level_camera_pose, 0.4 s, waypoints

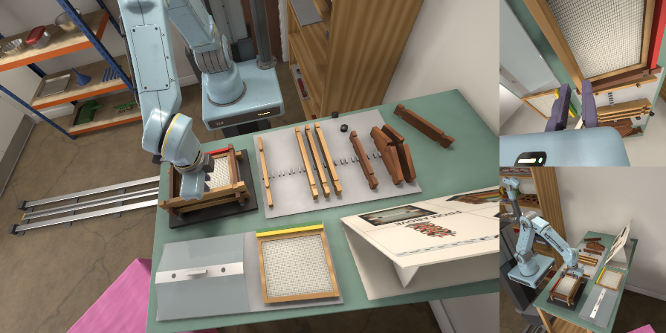R -209 499 261, 0 100 0, -1 0 100, 18. Base. Camera 650, -16 86 49, 98 19 0
R448625315500600500499500600018 B500500500

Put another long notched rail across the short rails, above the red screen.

R466626322501600500543500590018
